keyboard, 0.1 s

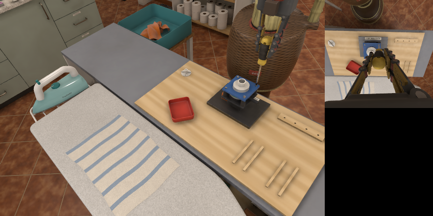R 278 461 630, 1 100 0, 75 0 -67, 31. Camera 747, -9 75 66, 99 12 0

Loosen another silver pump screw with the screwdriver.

> q12 x9
